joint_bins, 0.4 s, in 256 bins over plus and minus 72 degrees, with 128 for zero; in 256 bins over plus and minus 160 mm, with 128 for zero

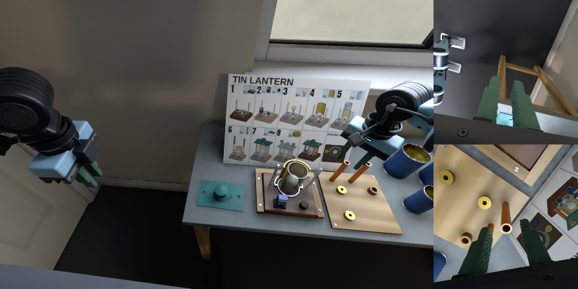R joints 111 51 -93 86 -94 81 -102, 565 -336 126, 1 0 -100, 67 74 1, 38. L joints 138 68 -112 130 92 -83 -26, 391 304 206, 0 1 -100, 100 7 0, 17. Torso joints 384. Base. Head 6 50. Camera 199 8 583, 64 7 -77, 11 -99 0

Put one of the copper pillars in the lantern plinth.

124 127 127 125 126 123 127 87 128 128 128 128 128 128 128 39 128 128 128 128 128 128
